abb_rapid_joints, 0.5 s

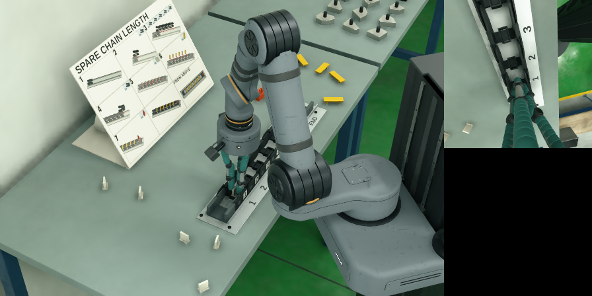R joints -1 80 20 137 -4 27 19, 271 -245 34, 2 1 -100, -95 30 -1, 11. Torso joints 715. Base. Camera 639 940 1272, -20 -72 -67, -96 27 0
MoveAbsJ [-0.7,79.6,20.2,137.0,-4.1,27.0,19.0], vmax, fine, tool0;
g_MoveTo 11.0;
Set_torso [715.3];
Set_base [0.0,0.0,0.0];

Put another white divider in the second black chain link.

MoveAbsJ [-5.2,76.7,8.0,137.8,-9.0,40.3,28.6], vmax, fine, tool0;
g_MoveTo 20.0;
Set_base [-0.1,-0.1,0.0];
